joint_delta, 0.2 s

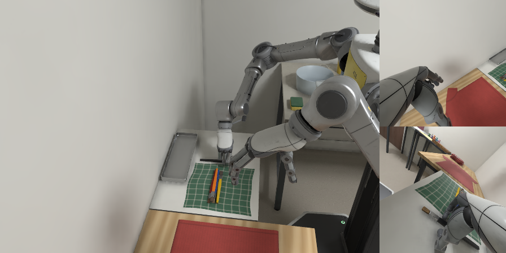R joints 56 44 -82 103 81 -38 -28, 545 -59 784, 0 0 -100, -1 100 0, 13, tips 16 30 122, 18 72 123, 7 47 80, -11 43 71. L joints 5 85 42 120 91 -101 28, 444 540 1287, 0 0 -100, -100 0 0, 104, tips 9 10 133, 25 -112 135, 7 -113 135, -11 -113 131. Torso joints 764. Base. Camera 505 1108 1828, 14 -80 -59, -99 -13 -5

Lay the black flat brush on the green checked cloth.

R500500500500499500501494t501505500i501496501m500500499r500500500 B500500500
